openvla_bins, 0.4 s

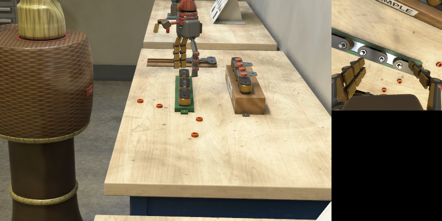R 74 -141 1921, 0 94 33, 38 31 -87, 111. Base. Camera 623, 1 -94 -34

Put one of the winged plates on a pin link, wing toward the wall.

135 106 189 128 44 97 215 128 128 128
